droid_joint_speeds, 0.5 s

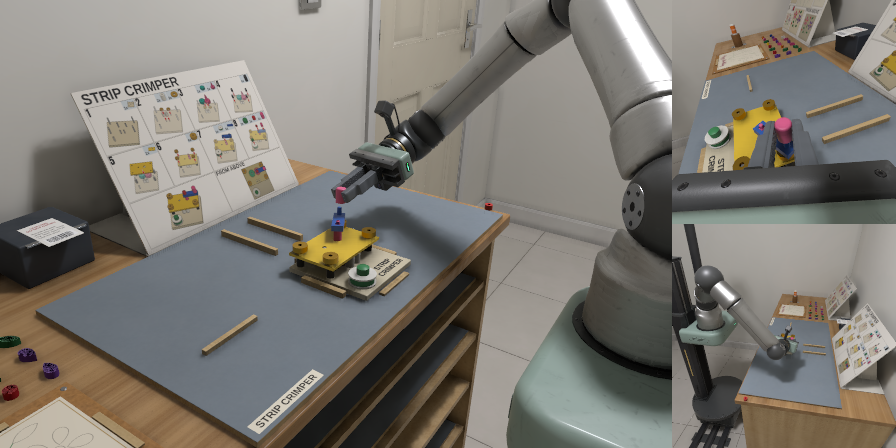R joints 57 56 33 96 42 69 -131, 541 -103 108, 22 92 -34, 96 -25 -7, 17. Torso joints 496. Base. Camera 23 670 486, 51 -74 -43, -82 -57 1

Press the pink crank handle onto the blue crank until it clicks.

[-0.01, 0.03, -0.01, -0.01, -0.01, -0.01, -0.01, 1.00, 0.000, 0.000, 0.000, 0.000]
